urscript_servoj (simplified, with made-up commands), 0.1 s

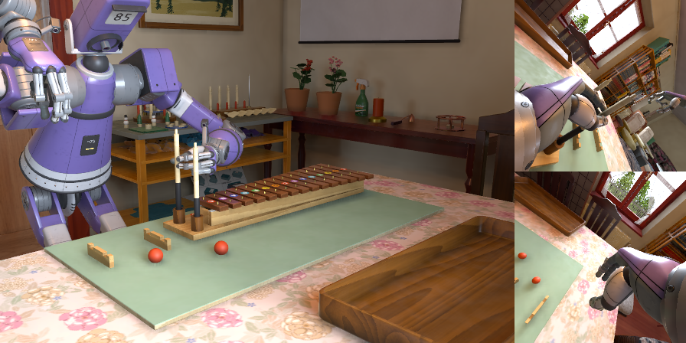R joints 150 64 -91 97 85 -80 32, 563 -311 333, 0 0 -100, 100 3 0, 43, tips 15 18 125, 24 76 126, 6 77 126, -10 41 66. L joints 52 53 -41 124 63 -7 79, 471 23 182, 0 -100 -1, -100 0 1, 7, tips 15 -36 125, 23 -58 125, 6 -58 125, -10 -43 56. Torso joints 331. Base. Camera 1508 -682 448, -71 66 -23, 68 73 0
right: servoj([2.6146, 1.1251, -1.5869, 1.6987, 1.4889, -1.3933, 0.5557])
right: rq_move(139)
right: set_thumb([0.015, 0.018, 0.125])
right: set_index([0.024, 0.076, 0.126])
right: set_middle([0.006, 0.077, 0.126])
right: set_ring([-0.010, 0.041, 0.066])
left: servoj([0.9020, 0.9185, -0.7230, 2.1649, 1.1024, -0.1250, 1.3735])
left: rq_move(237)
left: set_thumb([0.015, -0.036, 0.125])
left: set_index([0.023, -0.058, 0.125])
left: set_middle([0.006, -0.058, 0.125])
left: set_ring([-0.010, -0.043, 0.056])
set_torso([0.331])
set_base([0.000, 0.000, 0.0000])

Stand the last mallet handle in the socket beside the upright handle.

left: servoj([0.9092, 0.9246, -0.7460, 2.1550, 1.1097, -0.1038, 1.3632])
left: rq_move(255)
left: set_thumb([0.017, -0.051, 0.120])
left: set_index([0.022, -0.050, 0.123])
left: set_middle([0.006, -0.051, 0.121])
set_base([0.000, 0.000, 0.0001])
